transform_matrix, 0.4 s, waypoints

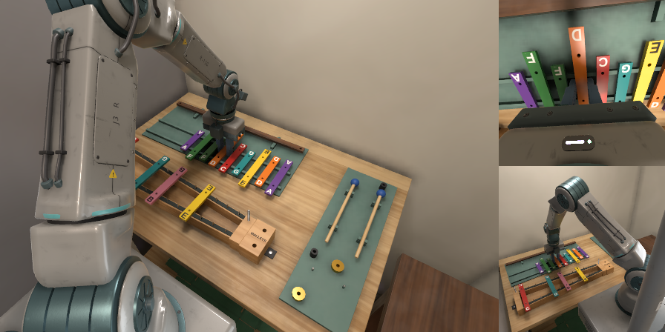R 552 173 843, -2 0 -100, 4 -100 0, 20. Camera 67 -213 1436, 58 36 -73, 53 -85 1
matrix: 0.999 0.036 -0.015 0.552 0.036 -0.999 0.000 0.173 -0.015 -0.001 -1.000 0.843; gripper: 0.020

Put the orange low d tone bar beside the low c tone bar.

matrix: 0.999 0.036 -0.015 0.546 0.036 -0.999 0.000 0.179 -0.015 -0.001 -1.000 0.890; gripper: 0.013
